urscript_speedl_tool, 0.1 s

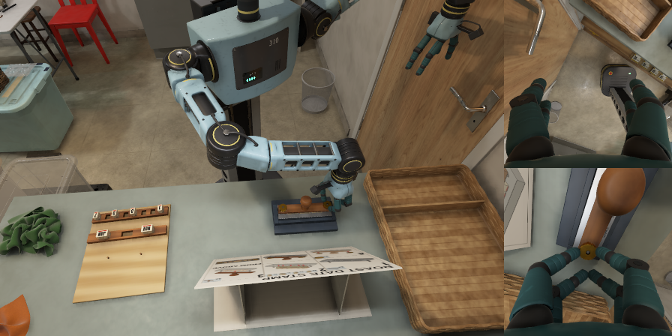R 214 785 459, 0 100 0, -40 0 92, 20, tips 18 -18 130, 19 18 131, -19 7 127, -19 -7 127. L 507 516 778, 0 100 0, -84 0 -55, 112, tips 19 66 131, 19 -66 131, -19 -66 131, -19 66 131. Base. Camera 863, -4 80 60, 100 5 0

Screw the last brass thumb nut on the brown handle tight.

speedl(in_tool([0.003, -0.034, 0.001, 0.02, -0.05, 2.09]), a=5) # right
rq_move(244) # right
set_thumb([0.000, 0.000, 0.000]) # right
set_index([0.000, 0.000, 0.000]) # right
set_middle([0.000, 0.000, 0.000]) # right
set_ring([0.000, 0.000, 0.000]) # right
speedl(in_tool([0.000, 0.000, 0.000, 0.00, 0.00, 0.00]), a=5) # left
rq_move(0) # left
set_thumb([0.000, 0.000, 0.000]) # left
set_index([0.000, 0.000, 0.000]) # left
set_middle([0.000, 0.000, 0.000]) # left
set_ring([0.000, 0.000, 0.000]) # left
set_base([0.000, 0.000, 0.00])
